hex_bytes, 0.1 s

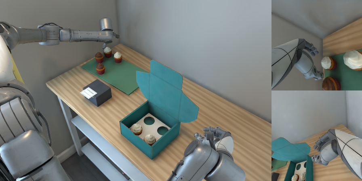R 202 655 493, -43 53 73, 90 14 42, 22, tips 15 32 134, 25 69 135, 6 70 135, -11 70 131. L -224 855 1410, -33 94 8, -24 0 -97, 69, tips 12 -8 134, 25 -93 135, 7 -94 135, -11 -44 71. Base. Camera 966, -2 67 74, 100 3 0

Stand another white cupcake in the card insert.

800800800800800800C9D80080080080080080080080080080080080080C80181F80080080054C800800800800800800800800800800800800800800800
